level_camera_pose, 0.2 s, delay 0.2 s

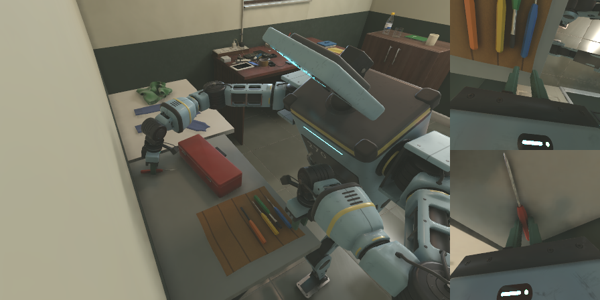R -309 705 727, -20 98 -2, 10 0 -99, 15. L 230 665 438, -2 100 1, 90 1 45, 25. Base. Camera 719, -1 64 77, 100 1 0
R423676432480598498510500401015 L558666359498600501590501545025 B500500500

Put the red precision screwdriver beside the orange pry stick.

R423676432480598499510501401009 L559667360499600501590500544024
